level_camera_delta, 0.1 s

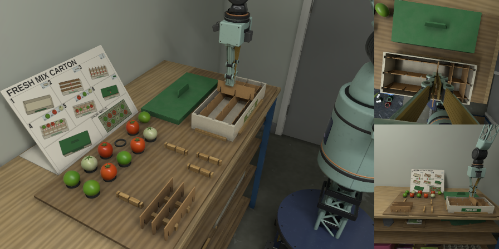R 177 560 1100, 0 100 0, 48 0 88, 2. Base. Camera 695, 0 58 82, 100 -1 0

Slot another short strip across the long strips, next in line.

R500514500501500500498 B500500500
